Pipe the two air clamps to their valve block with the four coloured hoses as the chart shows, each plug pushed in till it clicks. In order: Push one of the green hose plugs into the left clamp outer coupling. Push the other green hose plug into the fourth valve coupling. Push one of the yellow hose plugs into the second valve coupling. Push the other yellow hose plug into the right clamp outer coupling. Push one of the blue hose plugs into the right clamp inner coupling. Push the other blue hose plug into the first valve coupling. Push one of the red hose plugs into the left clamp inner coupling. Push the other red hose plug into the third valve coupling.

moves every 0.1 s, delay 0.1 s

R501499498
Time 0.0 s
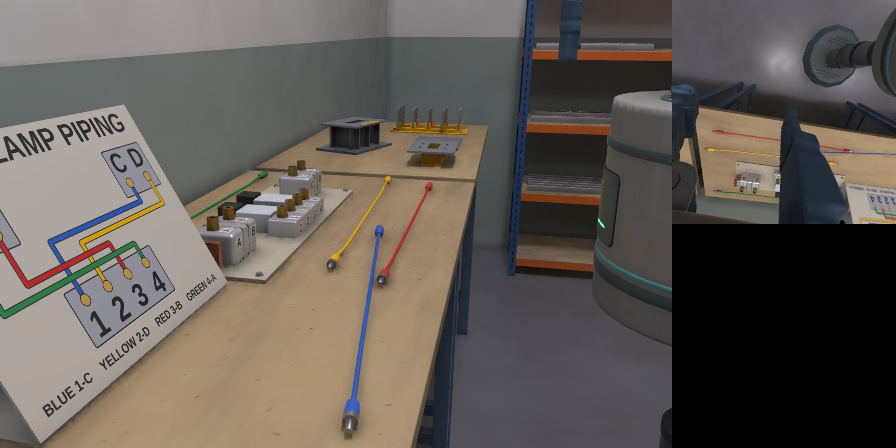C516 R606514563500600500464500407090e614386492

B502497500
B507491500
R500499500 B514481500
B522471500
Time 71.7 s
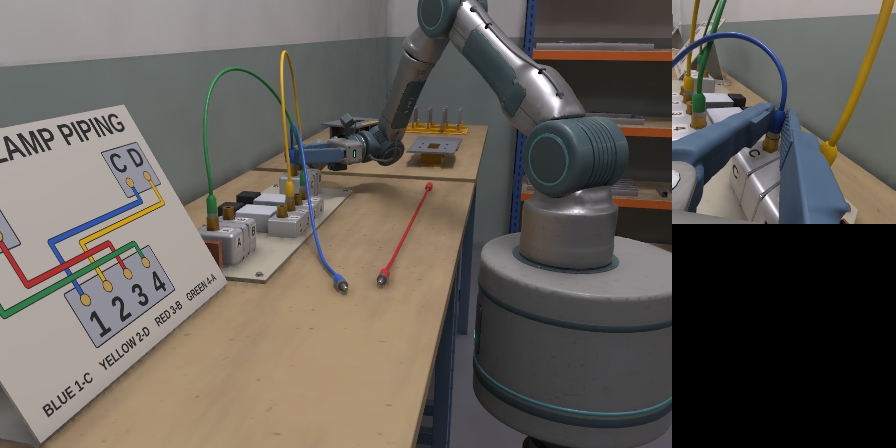C516 R475566611415500448448500585021e558491593

hold
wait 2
R501499499
hold
R502498501
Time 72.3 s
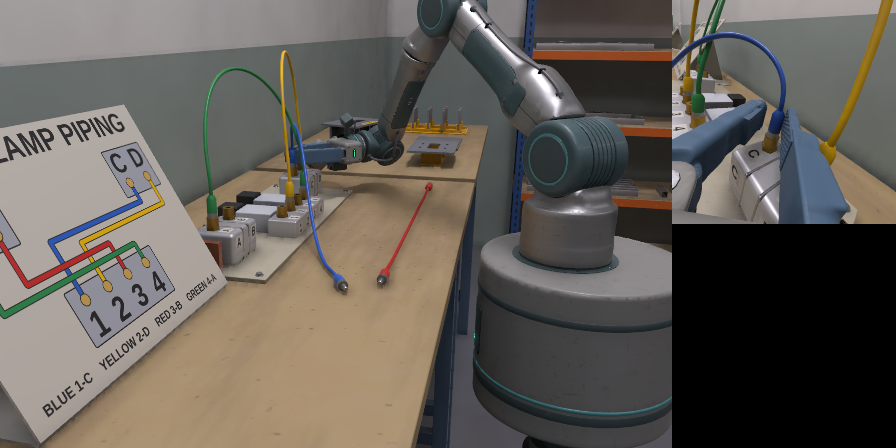C516 R475566611415500448448500585023e558491593

R505497503
R513494503503499501500
R521490502507497501500
R527486496513494503500
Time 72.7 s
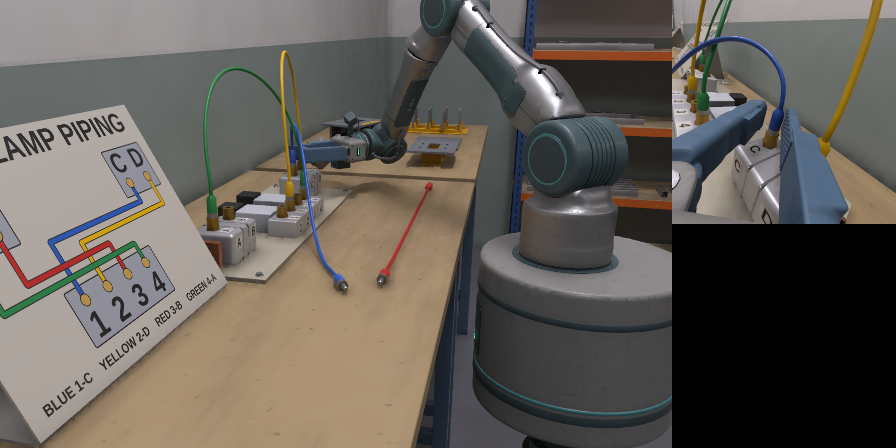C516 R479564612415501447447496585023e561490593

R531485486520491505500
R530486474526488507504
R527487463530484508500
R522490456532481509500
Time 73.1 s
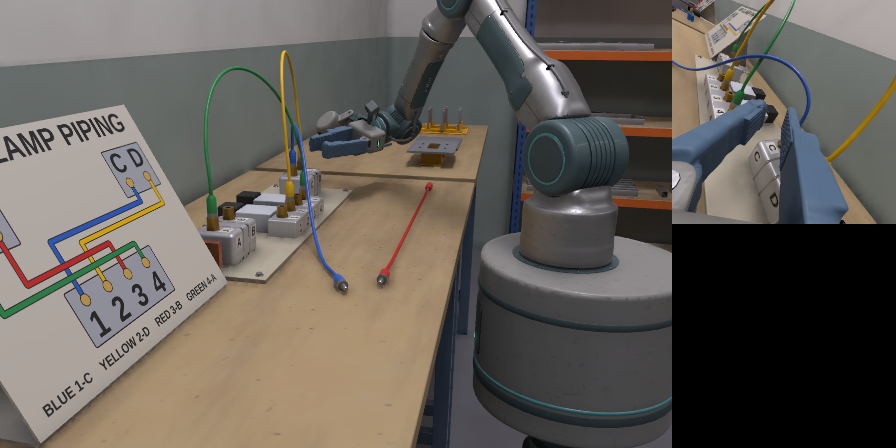C516 R491559603424514437437464569023e567479586

R518493452532480510500
R516495450531479510500
R515496449530477510500
R513497450529476511500
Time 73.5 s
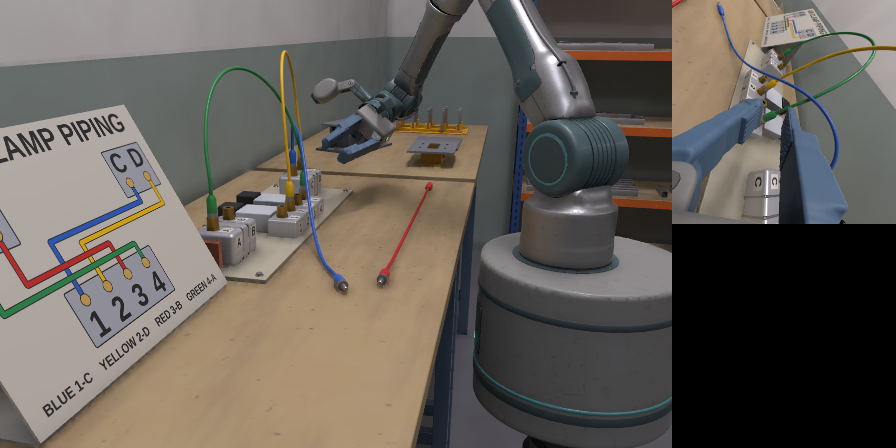C516 R498557584440535428430433526027e569467572

R511498450528475511500
R509499451526473511500
R508500451525472511500
R507501453523471511500
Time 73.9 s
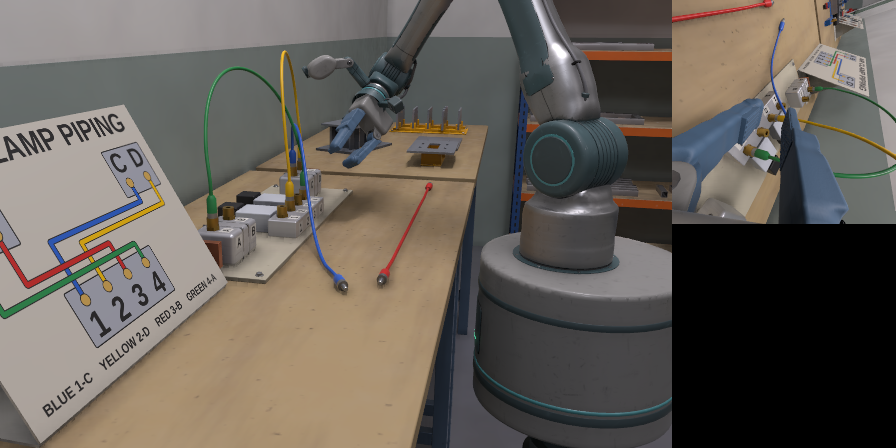C516 R501557562462558428445423467027e571459555

R507501453522471511500
R505501454521470512500
R505502455520469512500
R504503456518467511500
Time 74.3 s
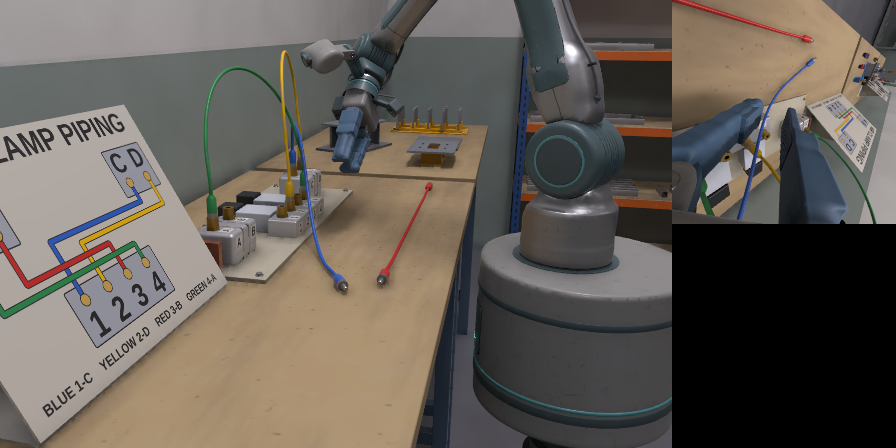C516 R503558543482574436481433428027e574453540

R504503457517466510500
R503504458516466510500
R503504458515466510500
R503505459513465510500
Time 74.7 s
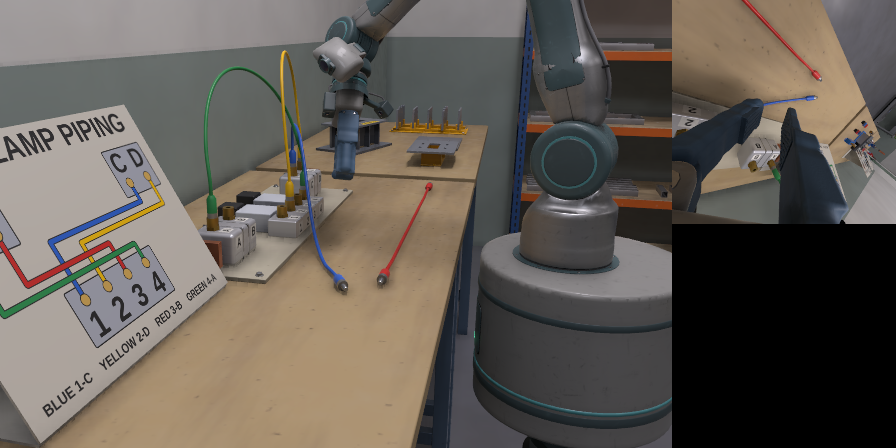C516 R504561526499587450529453417027e577451529

R502506460512464510500
R502507461511463509500
R502507462511462508500
R502508463510462507500
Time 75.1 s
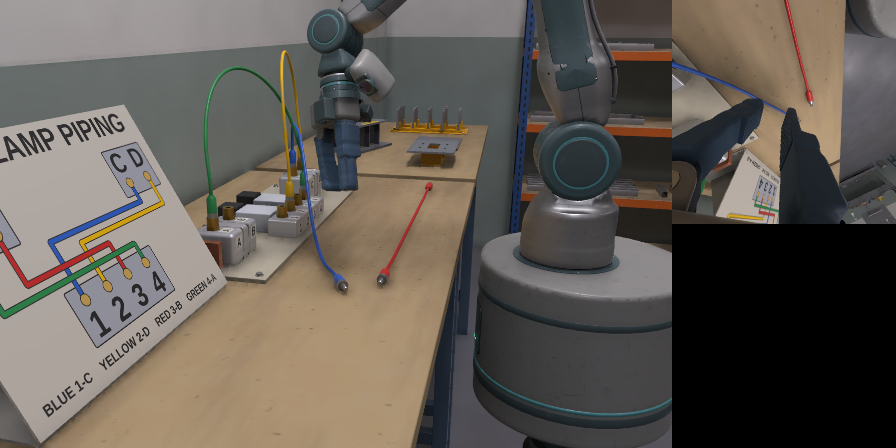C516 R504564511509594466569470434027e577451523

R502509463509461506500
R502511464509461505500
R502512465508461505500
R501516468507462504500
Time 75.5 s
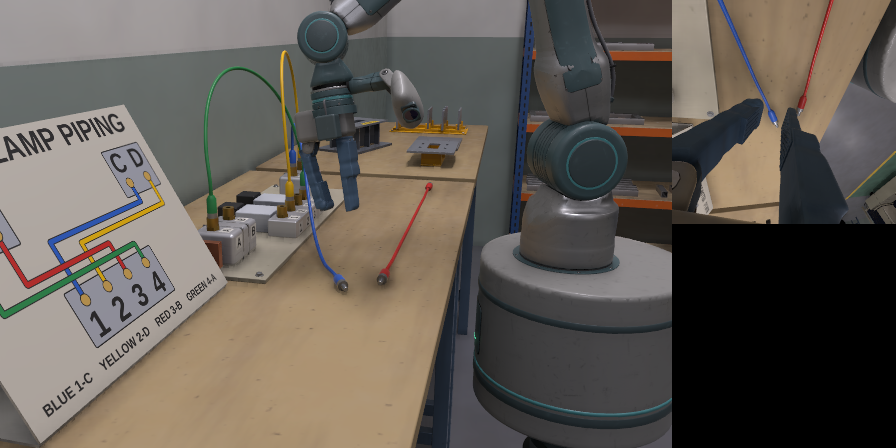C516 R504568496515598487596483479027e573452516

R502520471507464502500
R501524477506470501500
R501523483504478501500
R501519490502486501500
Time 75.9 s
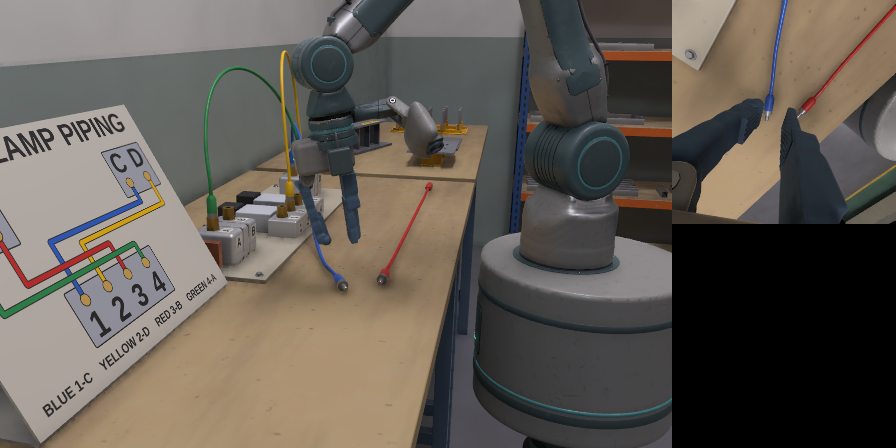C516 R504578486515599503597485521027e565455508

R502512495500493501500
R502506499
hold
R501500501
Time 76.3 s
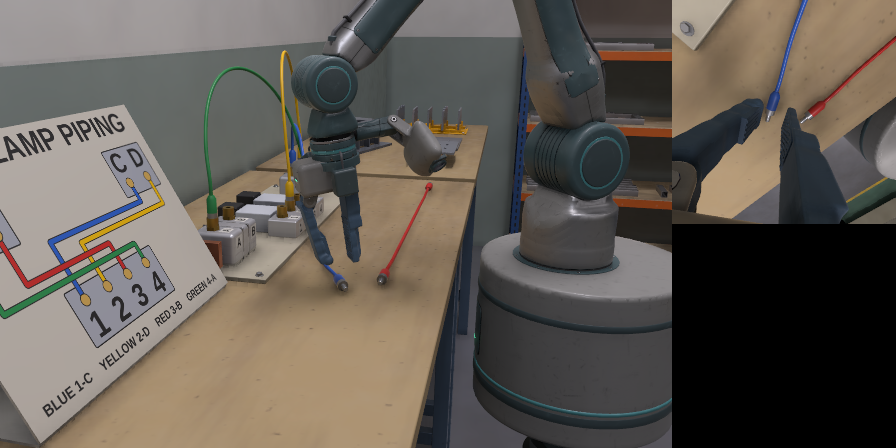C516 R504582485514599504595486527027e563456507

hold
hold
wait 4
R502499502
hold
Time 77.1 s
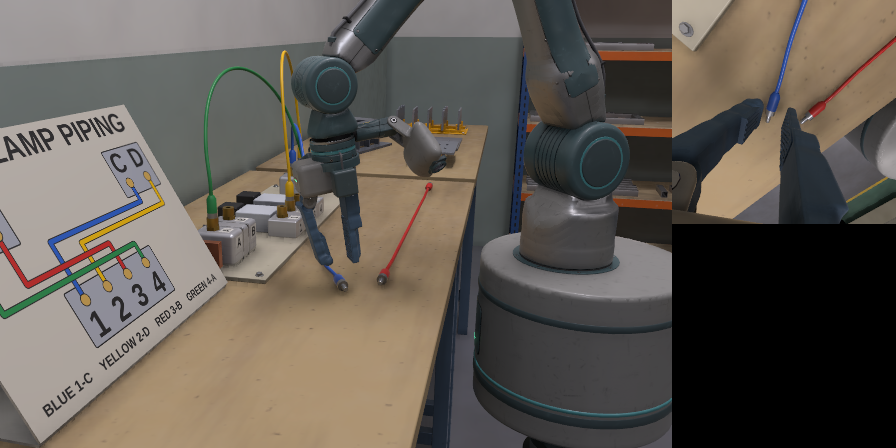C516 R504582485514599504595486527027e563456507

hold
R501498501
hold
R500503502
R499511504500501500500
R498519505500502500500
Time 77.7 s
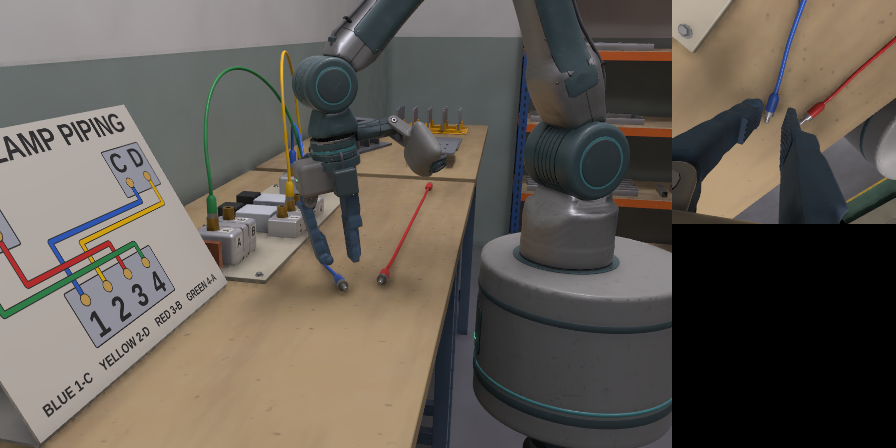C516 R504583485514599504595486527027e561456507

R499523505500502500500
R499520503
R500512502
R501505501
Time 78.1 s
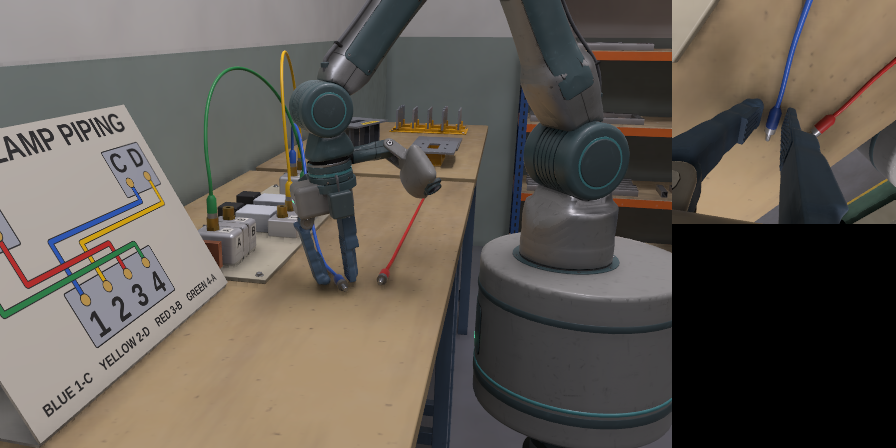C516 R503592487514599503596485525027e556459505

hold
R502501501500500500473
hold
hold
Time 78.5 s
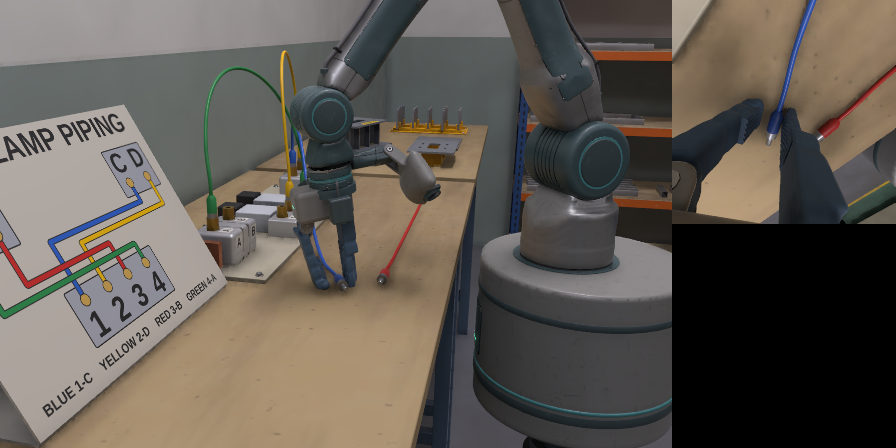C516 R503592487513599503596486525020e556459505

hold
hold
hold
hold
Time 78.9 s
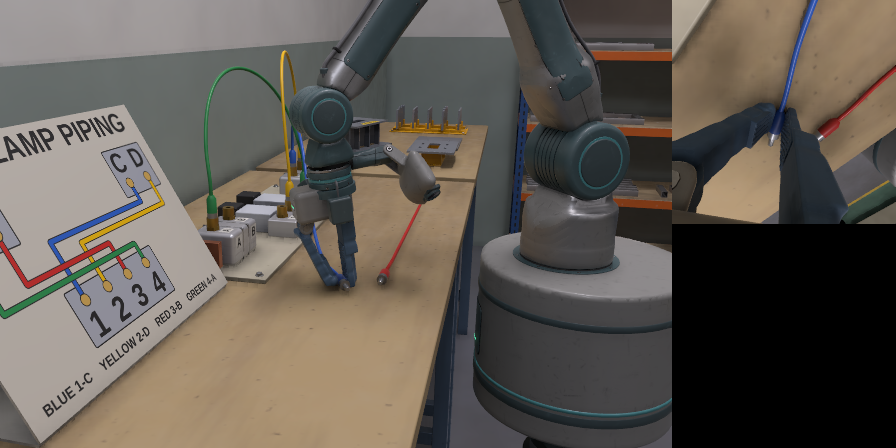C516 R503592487514599503596486525013e555459505

hold
R502497501
R502491501
R503479501501500500500
R504467501503500501500
R506454501505499502500
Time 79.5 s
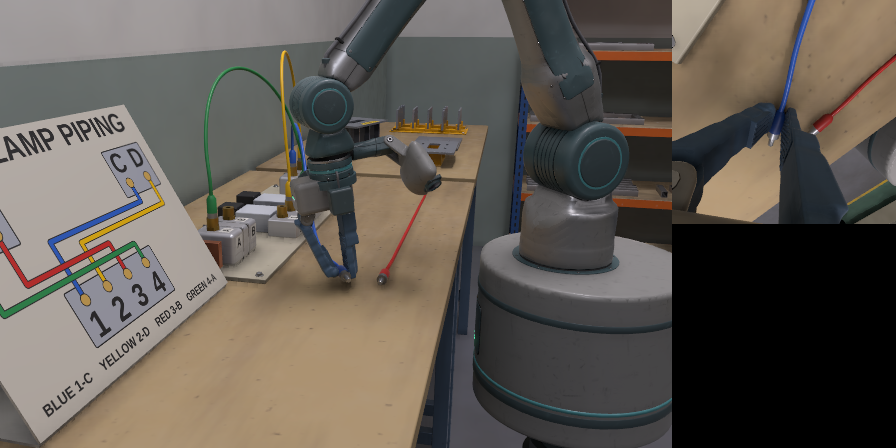C516 R504583487513599506596486524013e561456507

R507445502506499503500
R508440505509498504500
R510439509512498505500
R510440513515497506500
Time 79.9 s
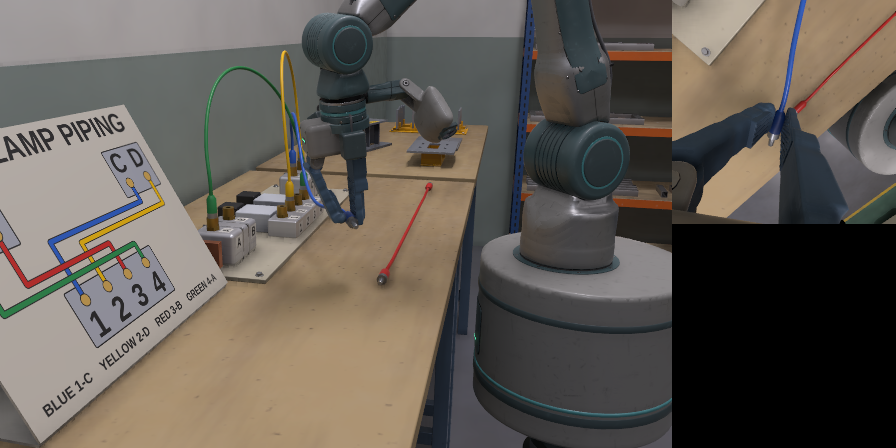C516 R507562489507598517596489525013e577451511

R511441517517497508500
R511443520520497509500
R512446523522497510500
R511451523523497510500
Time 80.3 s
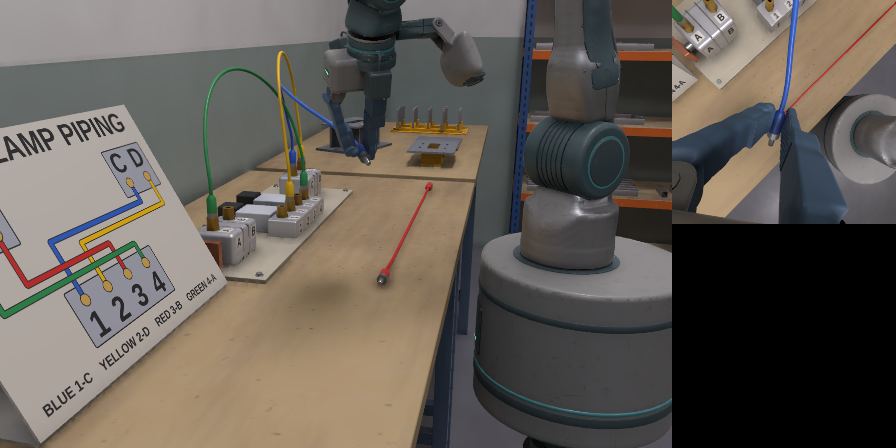C516 R512536498492589545596495527013e592449516

R510457523523497510500
R508463521524498510500
R507469519524498511500
R505476518524497511500
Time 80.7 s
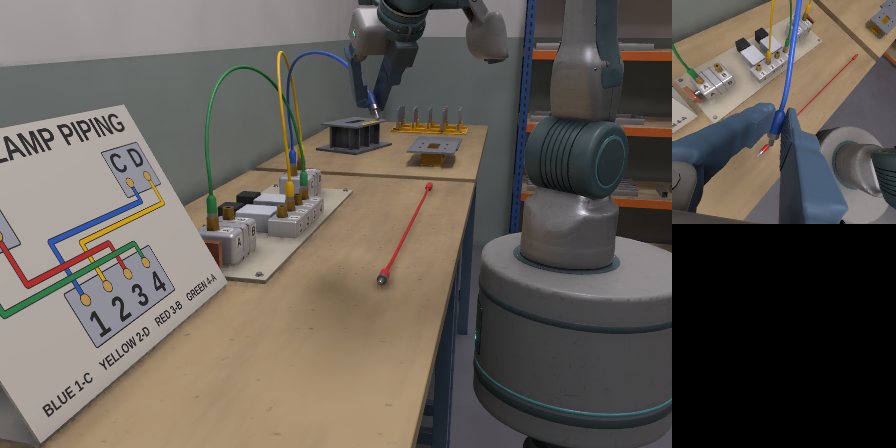C516 R514524505480571567596499529013e597448518

R501482518524497510500
R495492520524497510500
R489501522523497510500
R482513527521497509500
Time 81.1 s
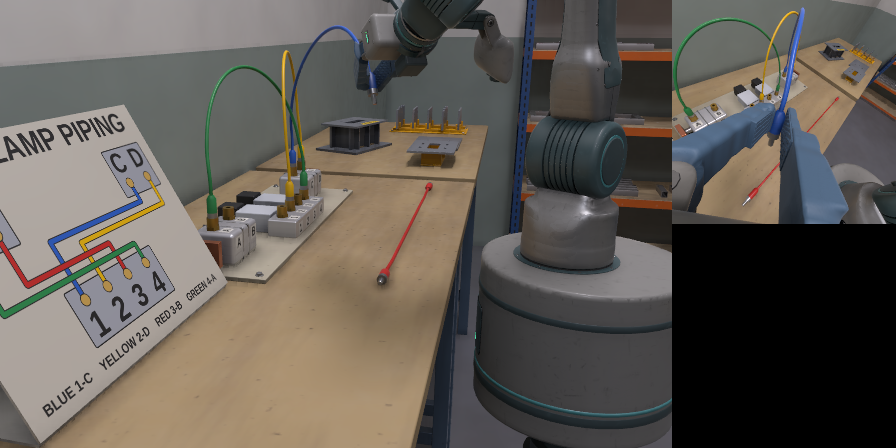C516 R512520513468542585594503534013e594448515

R477522531520498508500
R472530534517498506500
R469535533514498505500
R468538533511498503500
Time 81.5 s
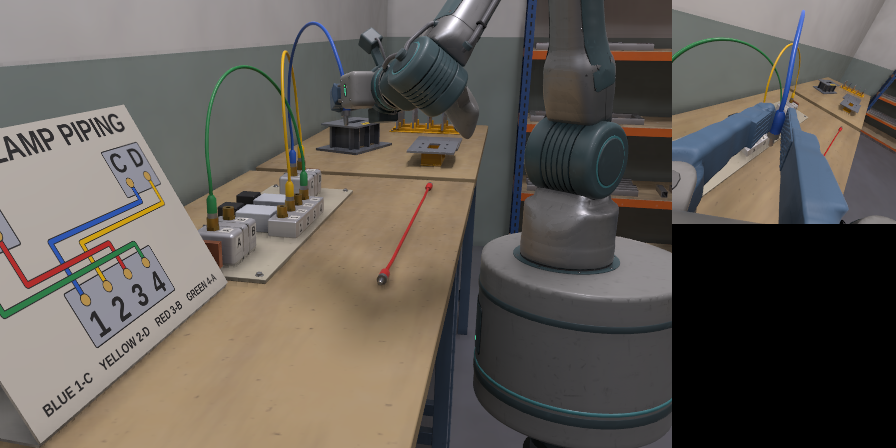C516 R501531526463516592593503537013e577452504

R468540531509498502500
R468541530507498502500
R469542530505498502500
R471541529504498501500
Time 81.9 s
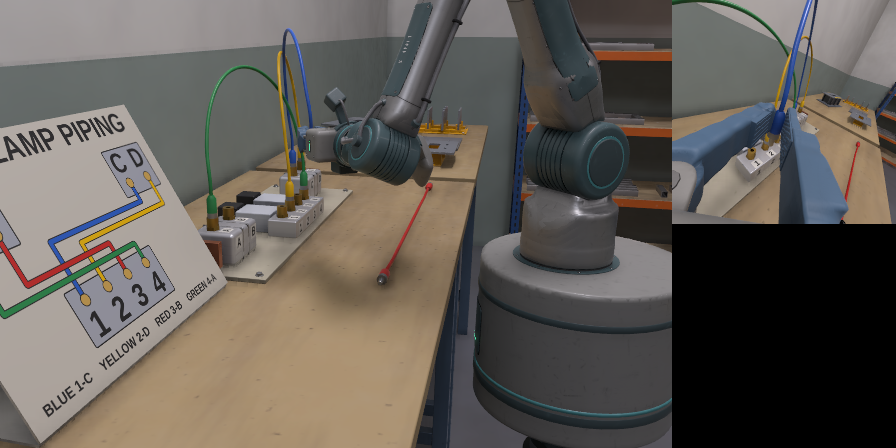C516 R485550540461503592592501539013e552462497

R474537527503499500500
R480530523502499500500
R486522518
R493513512
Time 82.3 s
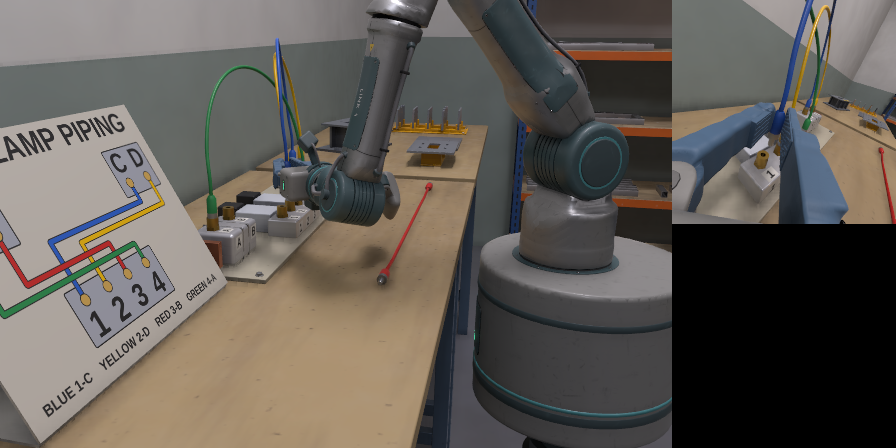C516 R478561547460499591591500540013e536473498

R497506507
hold
hold
hold
R501499501
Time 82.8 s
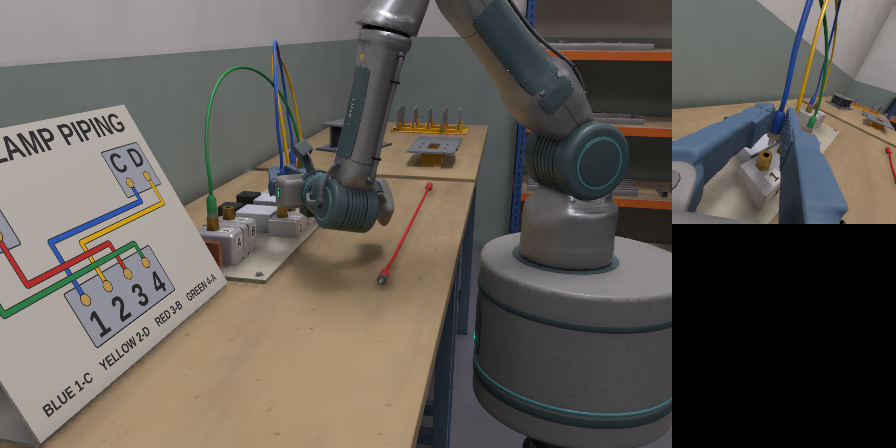C516 R477563549460500591591500540013e534474499

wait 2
R501502500
R501505500
R501508500
R501509501501500500500
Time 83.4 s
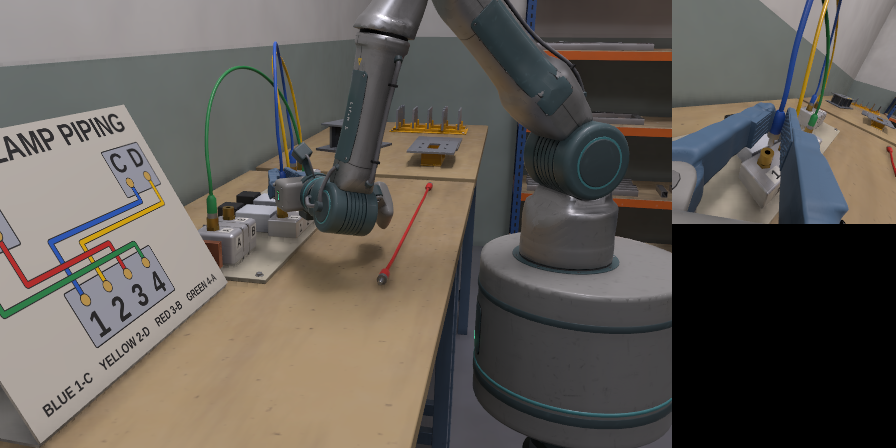C516 R476565549460500591591500540013e532476499

R501508501
R501507500
R502505500
R502503500
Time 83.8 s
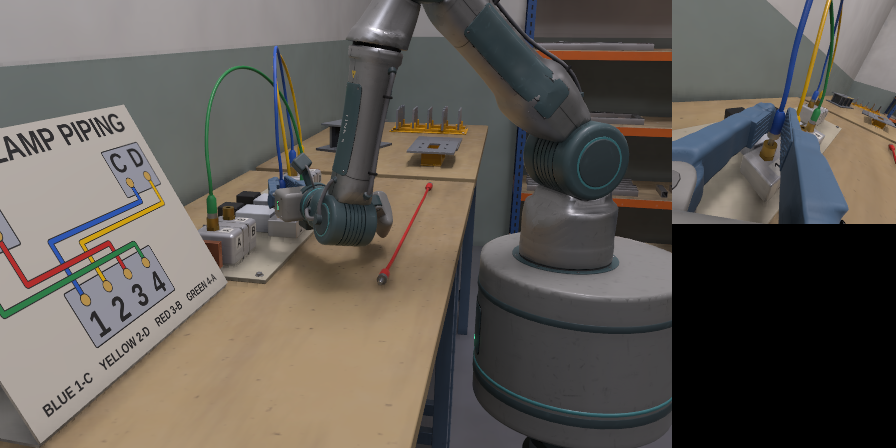C516 R476569549460499591591500540013e529479498

R501502501
hold
hold
R501502501
R501504501
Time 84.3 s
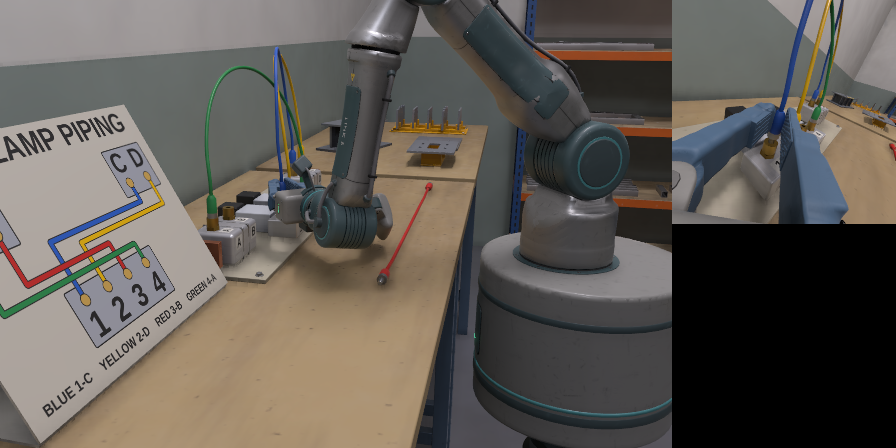C516 R476569549460499591591500540013e529479497

R501506501
R501507501
R501508501
R501508501
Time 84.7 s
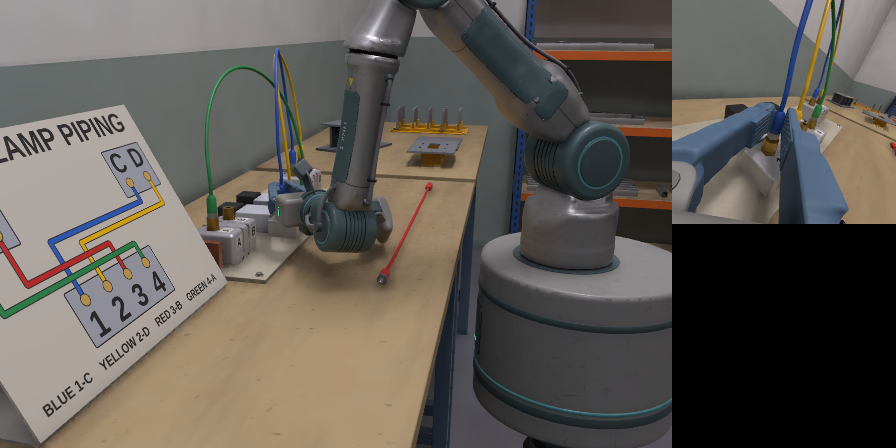C516 R476571549460498591591500540013e527481497

hold
hold
R501501501
R501499501
R501498501
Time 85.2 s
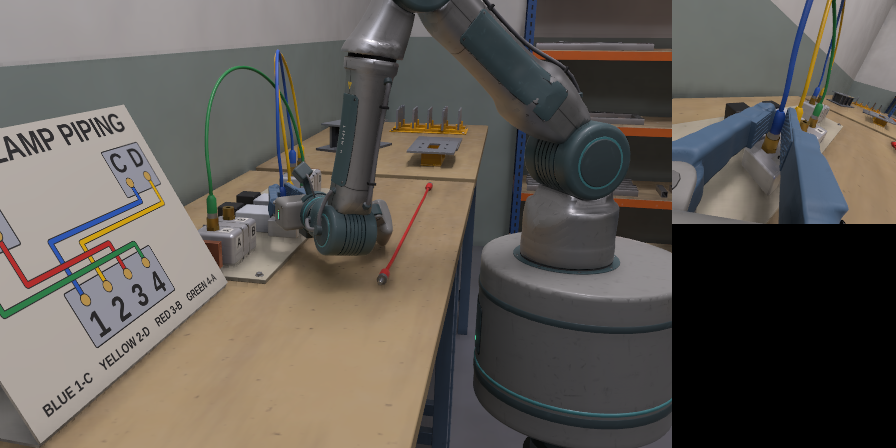C516 R476571549460499591591500540013e527481497

hold
hold
R502498501500500500514
R502498501500500500510
hold
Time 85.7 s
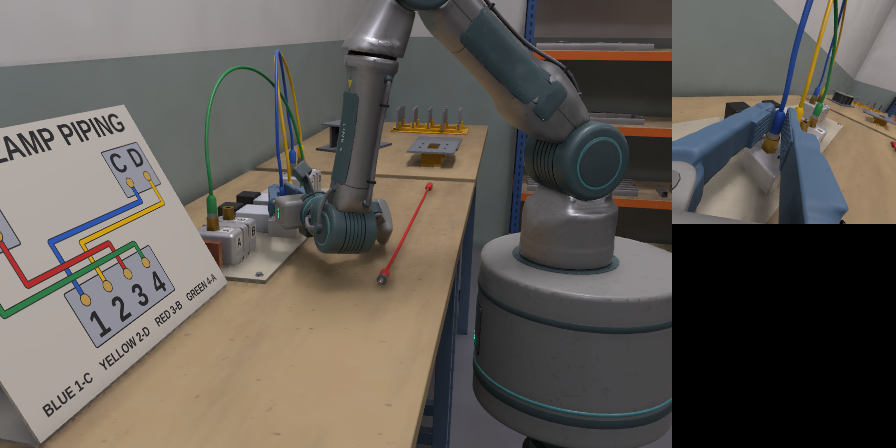C516 R476571549460499591591500540013e528481497

hold
R501499501
hold
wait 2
R503498499
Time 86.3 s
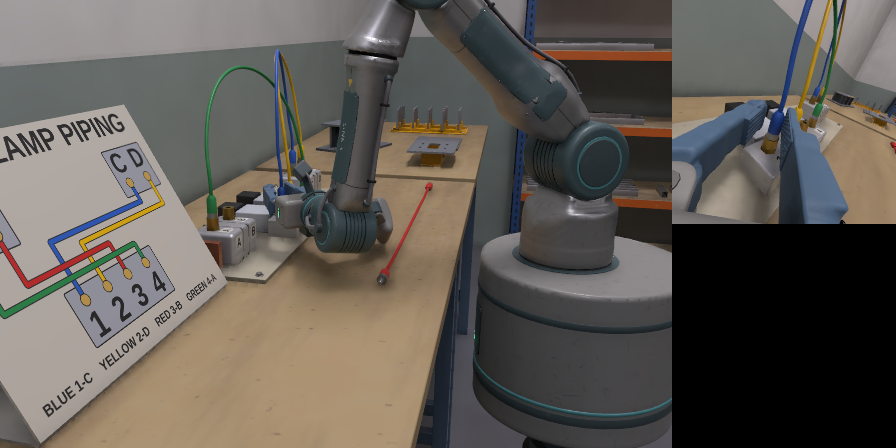C516 R476571549460499591591500540023e528481497

R505498496
R509495488498500500500
R513492479497501500500
R519489471493502499500
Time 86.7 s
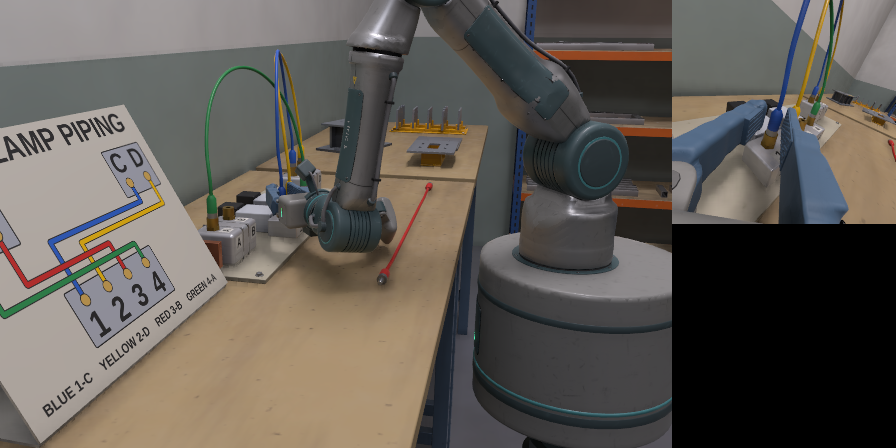C516 R479570544460501592592500540023e531478494

R523488466488504498500
R526488465483506498504
R527492466479507497500
R525496469476508496500
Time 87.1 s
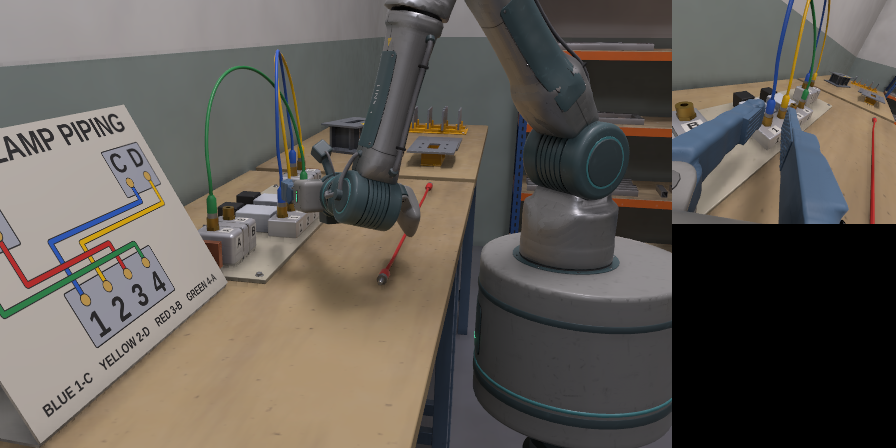C516 R490566528468526591595506532027e548467491

R524499472474509496500
R522501475473509496500
R522502476473509496500
R522501476474510496500
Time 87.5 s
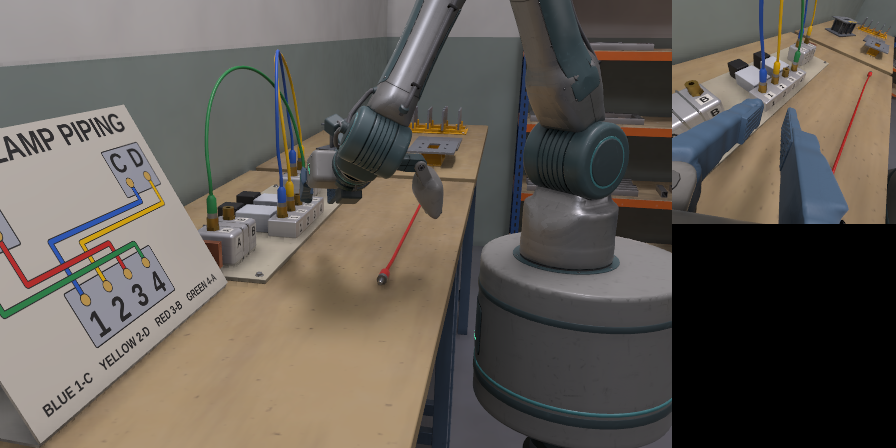C516 R498566519479555580598510519027e563457498

R522502476474510495500
R522502476474510495500
R521502475474511495500
R521502475474511495500
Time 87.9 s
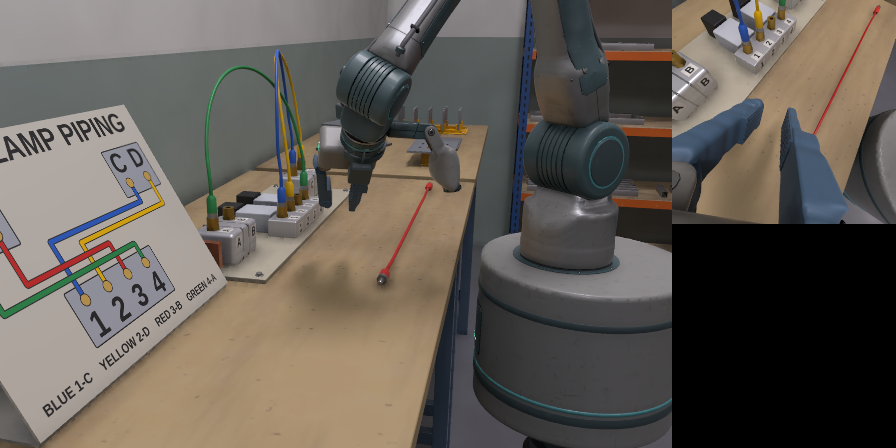C516 R507567508493581558600507502027e574452506

R521503475474511495500
R522504475474511495500
R522506474474512495500
R520510476475511495500
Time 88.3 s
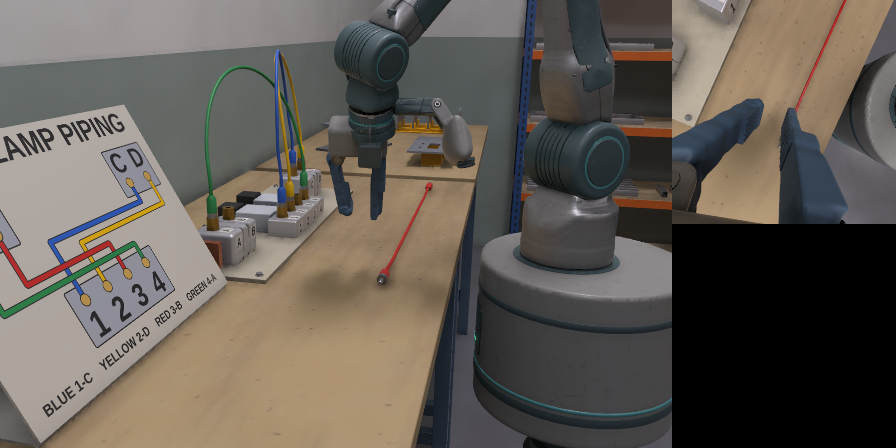C516 R516570496507597522599497484027e581450512

R517517478478510495500
R514521482482509495500
R511523487487507496500
R507519493492504498500
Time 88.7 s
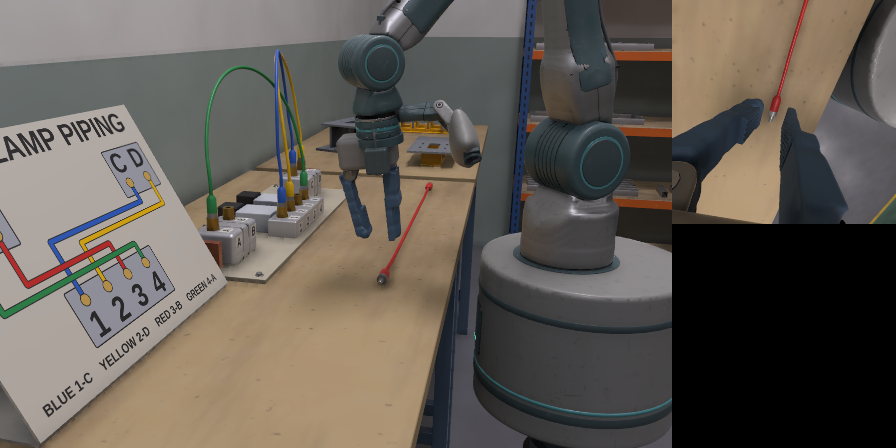C516 R520578490514599500596487476027e579450513

R505513498
R502506500
R501502500499500500500
hold
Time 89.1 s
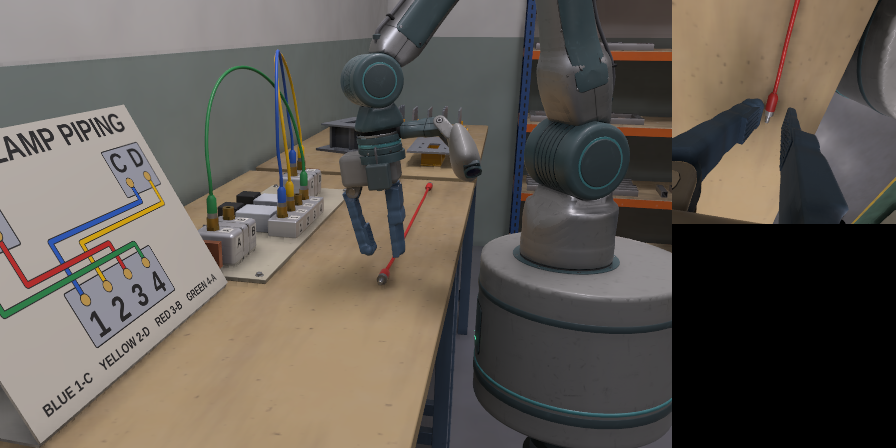C516 R521582489514599496596485475027e576451512

hold
hold
R501504503
R501511505
R501518506
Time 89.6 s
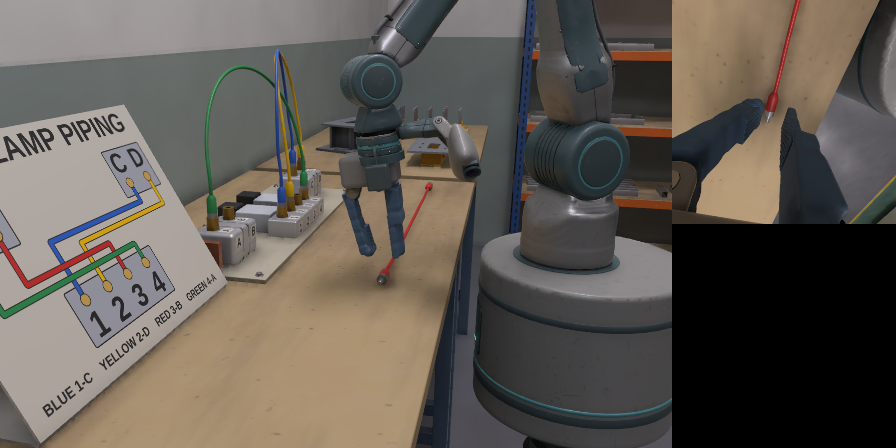C516 R521584490515599496596485475027e574452512

R501520505
R501517504
R501512502
R501508501
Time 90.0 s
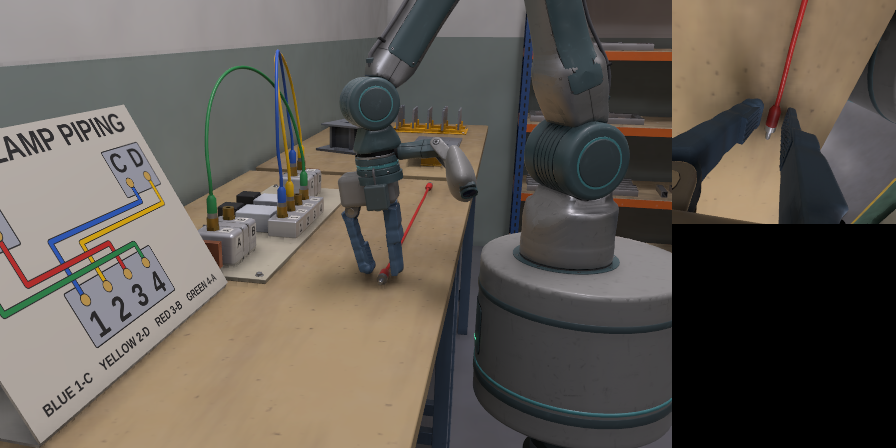C516 R521591491515599496596485475027e568453511

R501504500
R501501500
hold
hold
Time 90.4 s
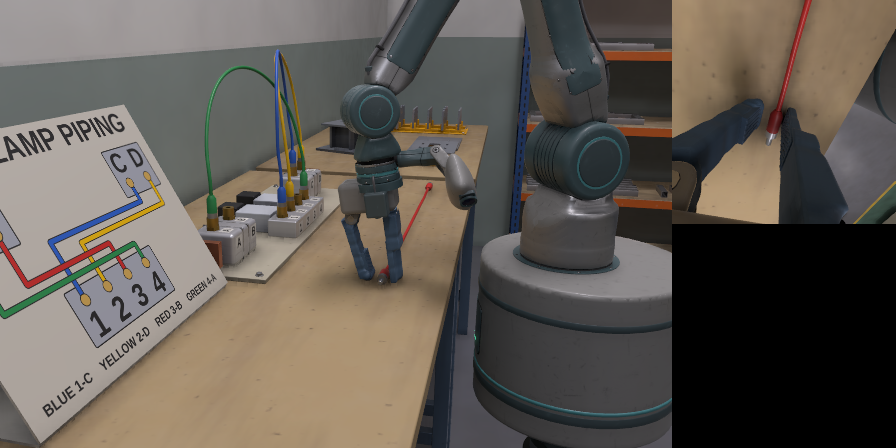C516 R521592491514599496596486475027e567454510

R502501500500499500473
hold
hold
hold
hold
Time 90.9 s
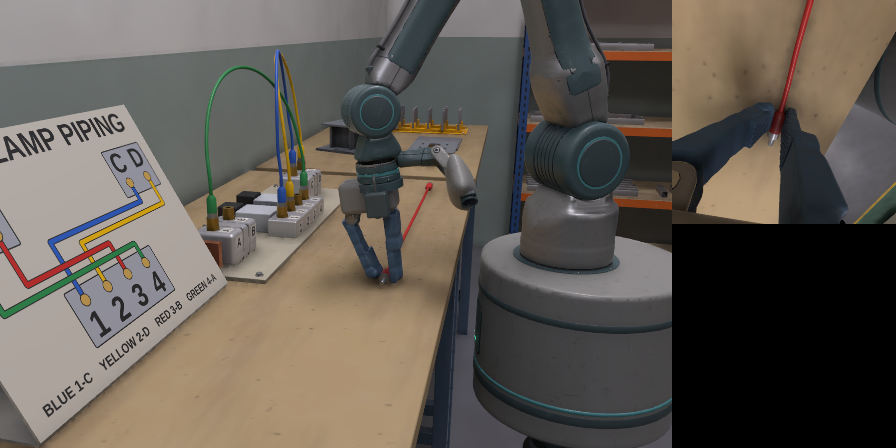C516 R521592491514599496596486475013e568454510

hold
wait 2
R502497500
R501491501
R498480502502498501500
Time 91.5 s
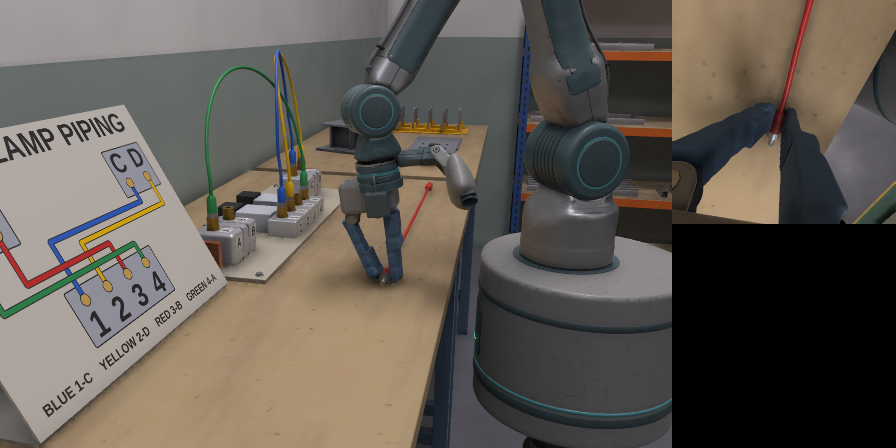C516 R521591491514599496596485476013e569453511

R494471505505496503500
R488465508510494505500
R482463511513491507500
R477467514517488508500
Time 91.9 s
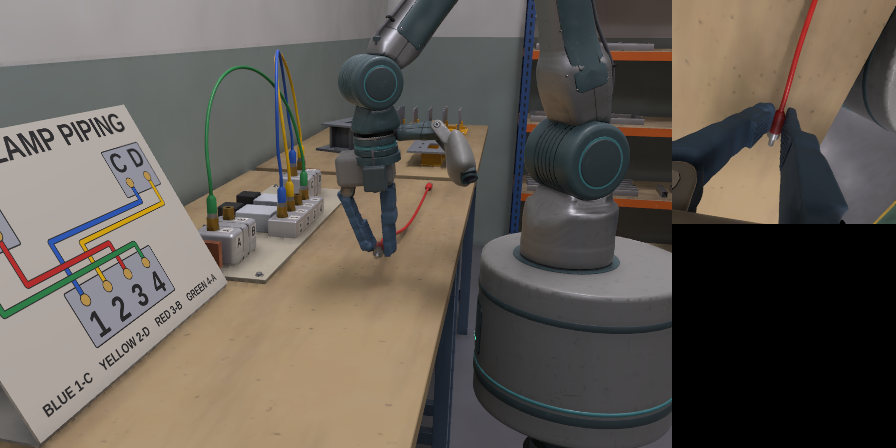C516 R516578494507599509598494483013e578451512

R474474516519486510500
R471480516521486510500
R471482516521486510500
R471484516521486510500
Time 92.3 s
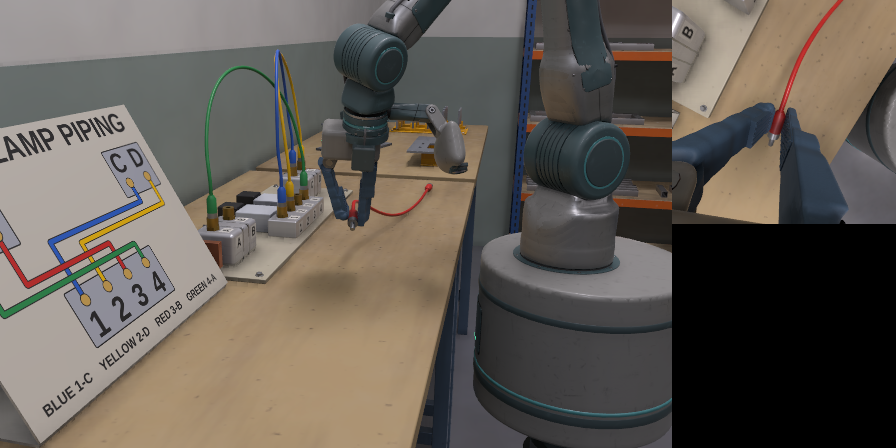C516 R505569501491593535600509502013e578451510

R471485515521486510500
R471487515522487510500
R471487515522487510500
R471487515522487509500
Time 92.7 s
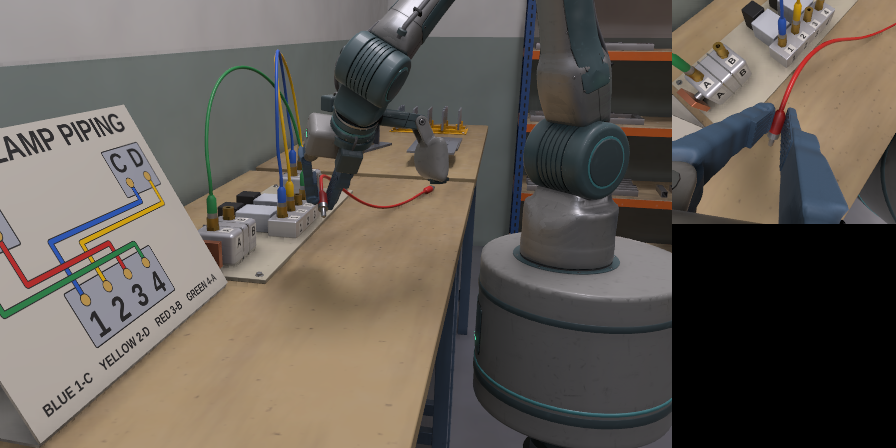C516 R492564507471576557595518525013e574452505

R472487515523487509500
R472487514523487509500
R472487513523487509500
R471488514523488509500
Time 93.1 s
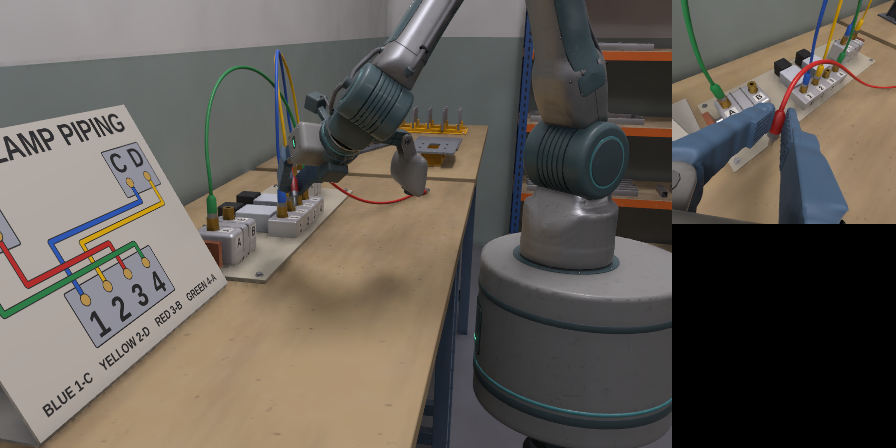C516 R478558513449548572585517549013e567455500

R471489514523488509500
R470490515523488509500
R470492516523489509500
R470497517521490508500
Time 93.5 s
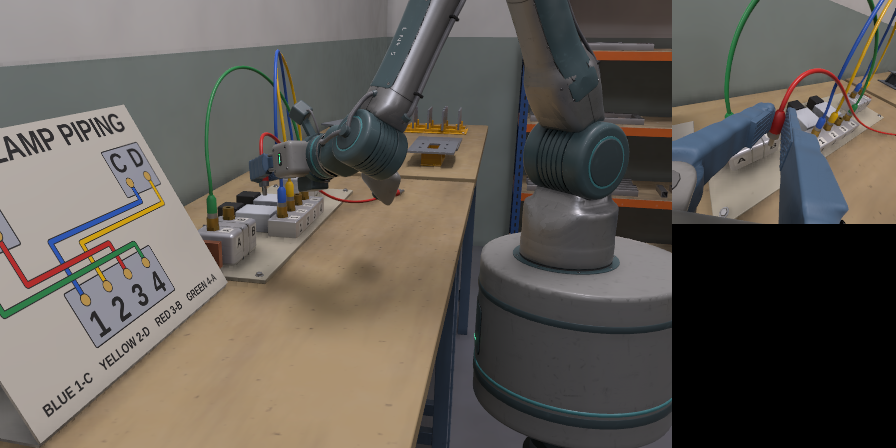C516 R467554519435521573576510564013e555461496

R470502518518491507500
R475505517514493505500
R481507515509496503500
R490506510505498501500
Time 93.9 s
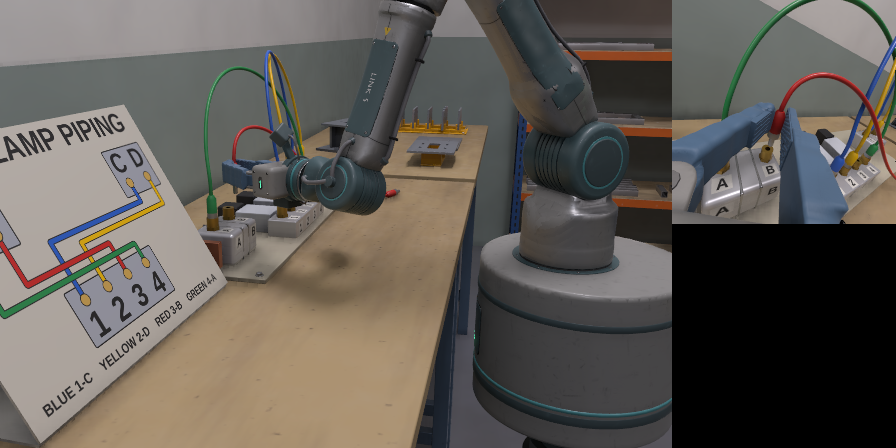C516 R455557525427501569569501573013e541470496

R496504506
R500501503
hold
R501499501
